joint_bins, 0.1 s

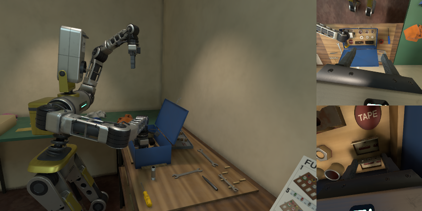R joints 79 17 -92 93 -100 85 63, 420 -14 43, 0 0 -100, 24 -97 0, 70. L joints 165 18 -137 64 -25 115 -150, 360 182 535, 0 0 -100, 0 100 0, 74. Torso joints 398. Base. Camera 445 -959 549, 6 97 -22, 100 -6 2

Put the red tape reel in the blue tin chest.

132 128 131 130 132 132 129 162 125 139 137 141 118 122 136 170 128 128 128 128
